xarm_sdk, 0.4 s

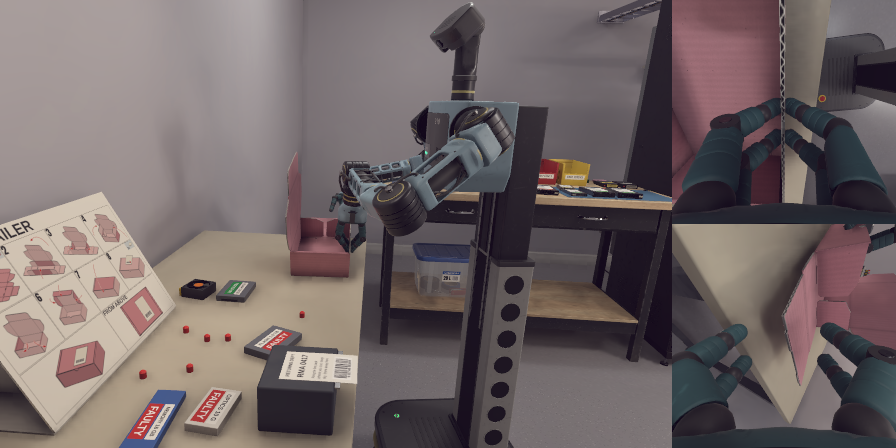R 349 -321 70, 38 76 -53, 24 47 85, 67, tips 18 -42 127, 19 42 128, -19 44 130, -19 -42 128. L 342 -14 67, 2 -18 -98, -99 12 -4, 0, tips 19 6 131, 19 -7 130, -19 -6 131, -19 6 131. Base. Camera 497 1247 464, -9 -96 -25, -100 8 3
right.set_servo_cartesian([348.6, -320.5, 69.6, 122.0, -0.2, 153.0])
right.set_gripper_position(511)
right.move_thumb(18.3, -41.6, 127.3)
right.move_index(18.6, 41.8, 128.0)
right.move_middle(-18.6, 43.7, 129.6)
right.move_ring(-18.6, -42.2, 128.0)
left.set_servo_cartesian([342.4, -13.7, 67.3, -177.7, -10.2, -97.2])
left.set_gripper_position(0)
left.move_thumb(18.6, 5.7, 130.9)
left.move_index(18.6, -7.0, 130.3)
left.move_middle(-18.6, -6.4, 131.1)
left.move_ring(-18.6, 6.0, 130.9)
base.move(0.0, 0.0, 0.0)

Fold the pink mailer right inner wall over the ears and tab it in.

right.set_servo_cartesian([368.3, -281.1, 58.7, 122.1, -0.2, 153.0])
right.set_gripper_position(327)
right.move_thumb(18.7, -28.3, 112.9)
right.move_index(18.6, 28.3, 112.7)
right.move_middle(-18.6, 31.6, 115.4)
right.move_ring(-18.6, -28.8, 113.1)
left.set_servo_cartesian([342.6, -13.6, 66.8, -177.8, -10.5, -97.1])
left.move_thumb(18.6, -12.6, 121.5)
left.move_index(18.6, 24.7, 107.5)
left.move_middle(-18.6, 27.1, 107.1)
left.move_ring(-18.6, -26.2, 107.8)
base.move(0.0, 0.1, 0.0)
